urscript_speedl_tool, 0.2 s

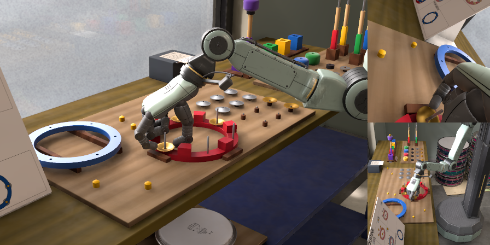R -38 513 1035, 0 100 0, -97 0 -26, 20, tips 22 29 129, 23 83 131, 8 53 79, -13 50 70. Camera 1320, 0 40 92, 100 -1 0

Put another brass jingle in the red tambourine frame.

speedl(in_tool([-0.002, -0.001, -0.005, 0.00, 0.00, 0.00]), a=5)
rq_move(207)
set_thumb([0.000, -0.006, 0.001])
set_index([0.000, 0.005, 0.001])
set_middle([0.000, 0.000, 0.000])
set_ring([0.000, 0.000, 0.000])
